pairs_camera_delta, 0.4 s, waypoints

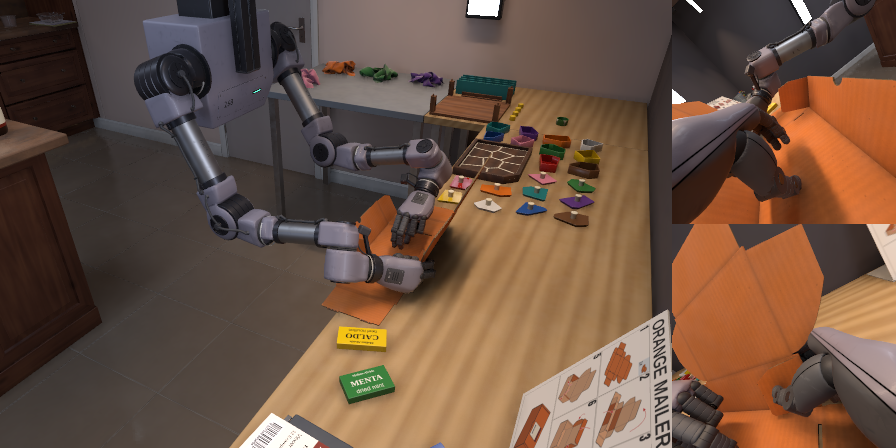R 201 90 1178, 50 -8 86, 84 28 -47, 14, tips 16 34 122, 22 65 124, 5 61 124, -11 40 60, -27 38 55. L 174 45 1293, -16 96 24, 49 -13 86, 47, tips 15 -16 124, 23 -78 125, 5 -78 125, -11 -40 66, -27 -38 59. Base. Camera 1551, 0 -86 -51

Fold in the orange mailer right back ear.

R: position x=+1 y=-1 z=+2 rotation rx=-0.3 ry=-0.1 rz=+0.1 grip=-8 thumb thumb_x=+1 thumb_y=+6 thumb_z=-1 index index_x=+0 index_y=-3 index_z=+0 middle middle_x=+0 middle_y=-3 middle_z=+0 ring ring_x=+0 ring_y=+2 ring_z=-1 little little_x=+0 little_y=+1 little_z=-2 | L: position x=-3 y=+5 z=+4 rotation rx=-0.4 ry=-0.3 rz=+0.5 grip=+6 thumb thumb_x=+0 thumb_y=+6 thumb_z=+1 index index_x=+0 index_y=+0 index_z=+0 middle middle_x=+0 middle_y=+0 middle_z=+0 ring ring_x=+0 ring_y=+0 ring_z=-1 little little_x=+0 little_y=+0 little_z=+1 | base forward=+0 left=+0 turn_left=+0.0
